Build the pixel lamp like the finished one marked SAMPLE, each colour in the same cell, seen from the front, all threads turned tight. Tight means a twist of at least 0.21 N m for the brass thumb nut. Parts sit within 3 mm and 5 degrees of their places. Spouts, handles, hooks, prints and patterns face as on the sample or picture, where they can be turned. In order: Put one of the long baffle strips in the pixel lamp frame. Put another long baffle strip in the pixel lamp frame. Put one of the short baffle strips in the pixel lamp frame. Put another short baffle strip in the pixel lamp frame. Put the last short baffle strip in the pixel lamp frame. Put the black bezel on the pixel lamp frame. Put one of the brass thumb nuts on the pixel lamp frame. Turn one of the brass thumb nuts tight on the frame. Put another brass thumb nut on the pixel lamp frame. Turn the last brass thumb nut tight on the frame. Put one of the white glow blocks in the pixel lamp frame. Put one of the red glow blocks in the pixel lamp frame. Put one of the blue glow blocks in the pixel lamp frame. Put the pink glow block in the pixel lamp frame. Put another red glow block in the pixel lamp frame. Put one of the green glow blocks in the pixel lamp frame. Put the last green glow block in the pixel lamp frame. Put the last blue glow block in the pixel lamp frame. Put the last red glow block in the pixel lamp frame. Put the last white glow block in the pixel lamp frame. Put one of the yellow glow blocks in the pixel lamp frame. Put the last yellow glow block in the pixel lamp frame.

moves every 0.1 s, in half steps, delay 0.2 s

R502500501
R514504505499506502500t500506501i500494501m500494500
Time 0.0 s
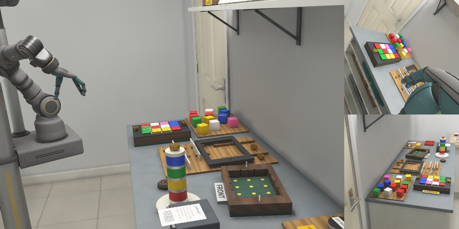C516 R400569572500600500587500550080t513490603i518589604m503590605e328541612

R530512510498516503500t500511501i500489501m500488500
R559524518497532508500t500511501i500488501m500488500
R588538525496548512500t500512500i500489500m500488500
R615550533497560515500t500511500i500489500m500488500
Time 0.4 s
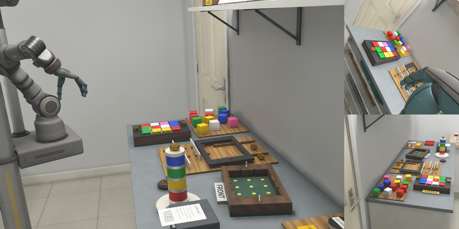C516 R403570573499600499589501545071t513497605i518580606m503582605e328540613

R633558539495570516500t500512500i500489500m500488500
R636562538498572516500t500512500i500489500m500488500
R632558537498572516500t500511500i500488500m500488500e593484522
R628556535499562512500t500510500i500487500m500488500e579506477
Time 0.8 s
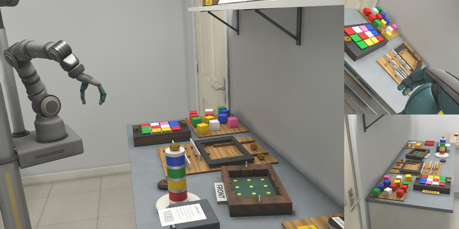C516 R422579579489599500599511509044t513510605i518567606m503567605e339534621

R631560535498546506500t500510500i500494500m500495500
R634570537498522499500t500503500i500494500m500494500
R635578540498496493500t500504500
R632584540497476488500t500502499i500496499m500498499
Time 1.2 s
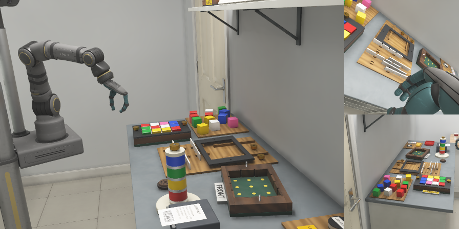C516 R445589585482598505595519475021t513522605i518555606m503556605e354533619

R629586541496466485500t501513496i500491497m500496498
R628588539497462483500t500501500i500499500m500499500
R626590538497462483500t501507498i500496498m500497499
R620592536499464484500t501512496i499493497m500495498
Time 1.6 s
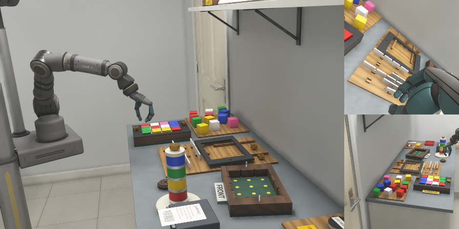C516 R468604591488599502598512488008t513529603i518548604m503552604e369543608

R609594534499468484500t500498501i500504501m500501501
R589588528499474487500t499494502
R559578518499482492500
R530558510499490494500
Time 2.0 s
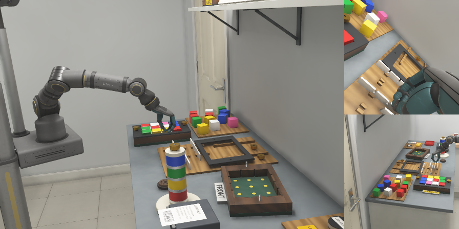C516 R489620597497600500600503509003t513533602i517548604m503550604e385559601

R510532503m500501500
R502512501
hold
hold
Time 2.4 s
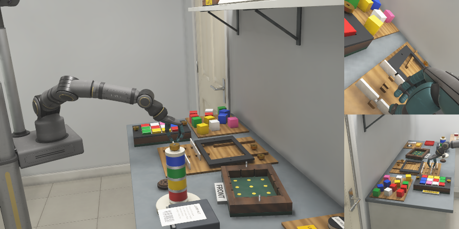C516 R494629599500600500599500515013t513527604i518552605m503552606e392568601

hold
R501512498
R502524497
R502536497502498501500
R503536500
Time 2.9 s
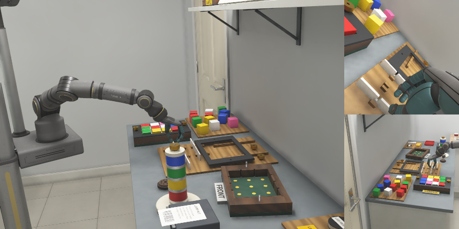C516 R494630599500600500599500515013t513527604i518552605m503553605e392568600

R502530501
R499522502
R499512502
hold
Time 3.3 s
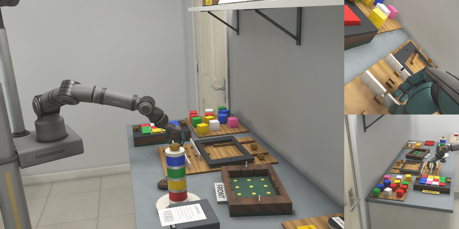C516 R495636598500600500599500516013t513527604i518552605m503553605e393572599

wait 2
R500500500t500502500i500497500m500497500
Rt500504500i500494500m500495500
Rt500504500m500494500
Rt500504501i500494500m500494500
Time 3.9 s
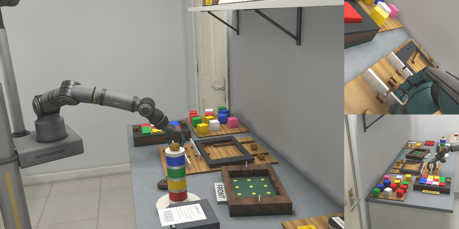C516 R494637599500600500599500516012t513527604i518552606m503552605e393572599

Rt500504501i500494500m500494500
Rt500504500m500495500
Rt500503499i500497499m500499499
Rt501508497i499496498m500498498
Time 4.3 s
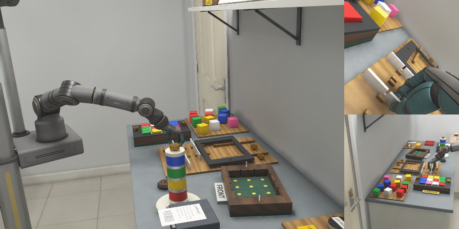C516 R494638598500600500599500516002t513531605i518546606m503545606e393572599

Rt501510496i499495497
Ri500496498
Ri500497498
Rt501509497i500497498
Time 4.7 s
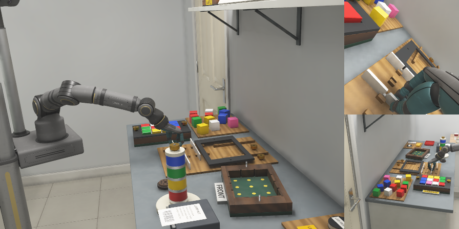C516 R494637598500600500599500516000t513531605i517543606m503544605e393572599

Ri500497498
hold
R500498500
R500486500
R499470502
R499448502
R500430503
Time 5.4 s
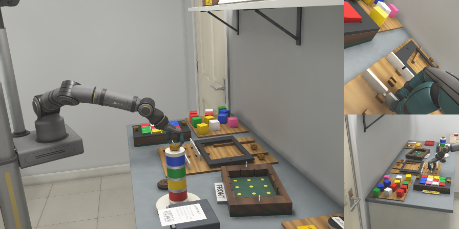C516 R494637598500600500599500516000t513531605i518543606m503544605e393572599

R502406501
R502388501
R500384503
R500394503
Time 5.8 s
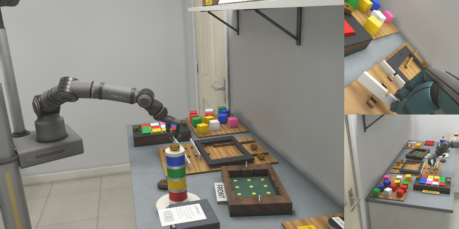C516 R494626598500600500599500516000t512531605i518542605m503545605e392568600

R502418501
R500442500
R499468502
Re501490508
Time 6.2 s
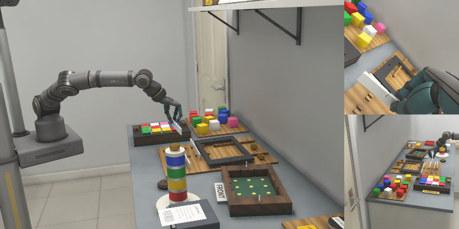C516 R494609598500600500599500516000t512531605i518542605m503545605e392563604

hold
R502500501
hold
hold
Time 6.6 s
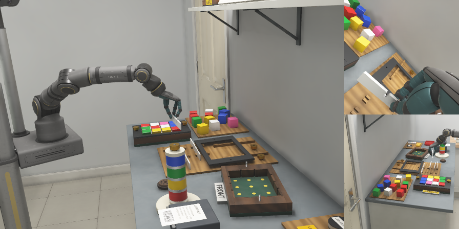C516 R494603599500600500599500516000t512531605i518542605m503545605e392562605

B501495498
B503487494
B506477489
B508468485
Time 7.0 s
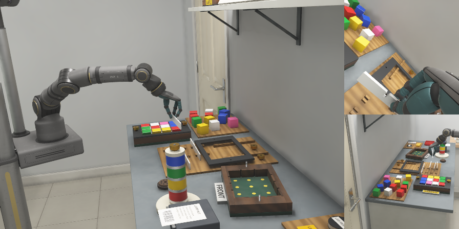C516 R495603598500600500599500515000t512531605i518542605m503545605e392562605

B510460481
B511452477
B513444474
B514438471
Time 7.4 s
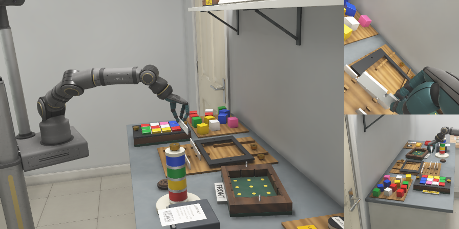C516 R502603580500600500599500511000t512531605i518542605m503545605e400562594

B515434469
B515430467
B516428466
B516427465
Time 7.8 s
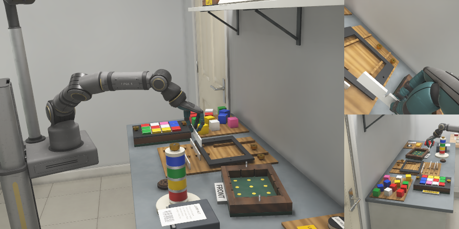C516 R515603547500600500600500503000t512531605i518542606m503545605e413562571

B516428465
Rt502510497i499498498 B516430467
B515433469
B514438471
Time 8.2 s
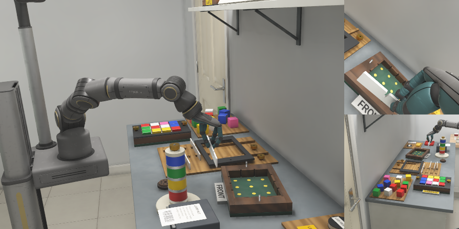C516 R525603507500600501600500493000t512531605i518542606m503545605e426562541

B513443473
R499498502 B512450476
B510458480
B508467484
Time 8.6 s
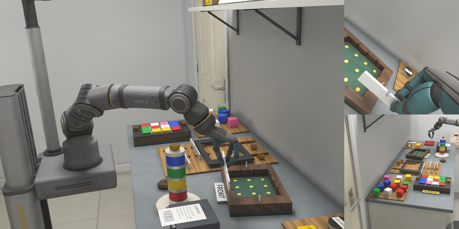C516 R531603474500600501599500485000t512531605i517543606m503545605e435562514

B506476488
B504485493
hold
hold
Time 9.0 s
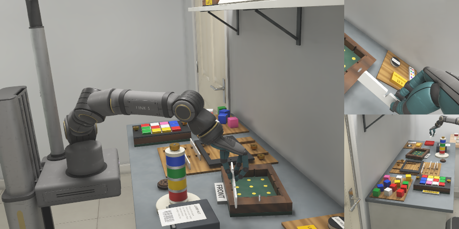C516 R533603456500600501598500481000t512531605i517543606m503545605e439562499

hold
hold
hold
hold
